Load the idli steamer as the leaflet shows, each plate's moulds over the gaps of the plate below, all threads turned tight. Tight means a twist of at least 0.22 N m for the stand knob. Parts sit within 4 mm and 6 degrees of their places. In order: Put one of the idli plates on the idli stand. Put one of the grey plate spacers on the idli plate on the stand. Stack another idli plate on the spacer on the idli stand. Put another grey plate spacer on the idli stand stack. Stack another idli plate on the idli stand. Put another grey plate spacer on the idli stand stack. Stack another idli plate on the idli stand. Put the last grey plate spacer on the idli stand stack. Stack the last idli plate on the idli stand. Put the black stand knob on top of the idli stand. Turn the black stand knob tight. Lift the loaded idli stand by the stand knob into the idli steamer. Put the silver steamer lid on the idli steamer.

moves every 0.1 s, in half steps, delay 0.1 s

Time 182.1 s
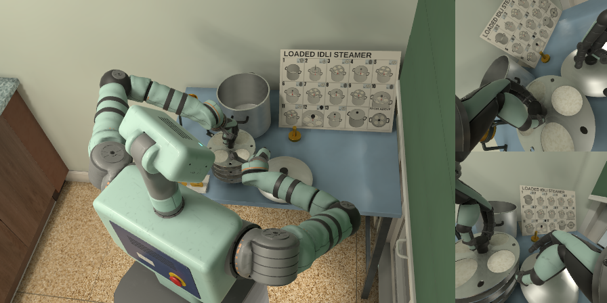C552 R486814486459579546573498569028t513511604i513568606m505537562e543775401 L467813505487598488431482430026t513481604i517442605m503442605e390732499

L500498496498610498500
L500498496498606498500
L498498496500600500500
L498498496500602500500
L498498498498606500500t500477492
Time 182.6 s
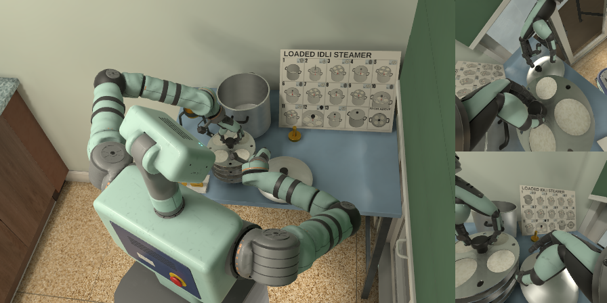C552 R486814485459579546573498569028t513511604i513568606m505537562e543775401 L467813505483598504404482521026t514480604i517441605m503442605e388733498

L498498496498608500500
L498498496498610500500
L498498498500610502500e562522502
L498498498500610502500t499477493i500517495
L498498498500610502500
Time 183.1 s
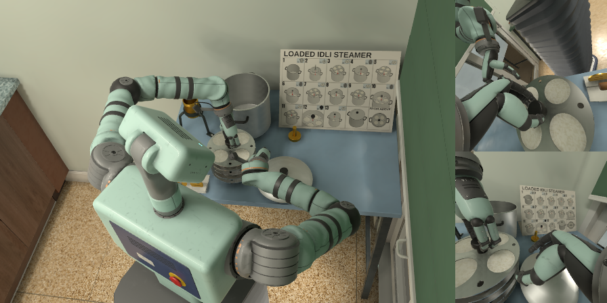C552 R486814486459579546573498569028t513511604i513568606m505537562e543775401 L466813505495599516469483594026t514480604i518441605m503442605e400741499

L498498498500610502500
L498498498502610502500e560504494
L500498498502610502500
L500498500500610502500
L500498500500610502500
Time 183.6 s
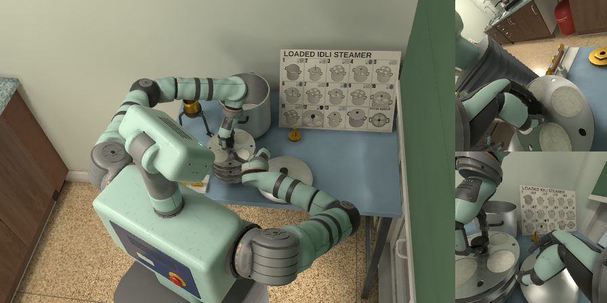C552 R486814486459579546573498569028t513511604i513568606m505537562e543775401 L466813505512599512566483574026t513480604i518441605m503442605e413743497

L500498500502610500500
L500498500502610500500
L502498500502608502500
L502498500502608500500
L502498500502604500500
